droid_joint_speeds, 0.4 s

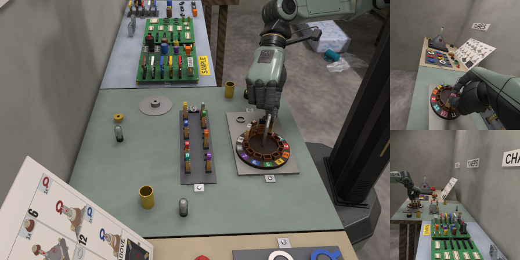R joints -32 -11 105 39 -63 -38, 333 332 85, -15 25 -96, 42 89 17, 0, tips 26 57 145, 27 80 150, 7 43 87, -13 42 77. Torso joints 769. Camera 454 967 572, 9 -74 -66, -99 -12 1

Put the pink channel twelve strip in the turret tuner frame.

[0.00, 0.00, -0.10, 0.03, 0.07, -0.07, 1.00, 0.000, 0.000, 0.000, 0.000, 0.000, 0.000, 0.000, 0.000, 0.000, 0.000, 0.000, 0.000, 0.000]
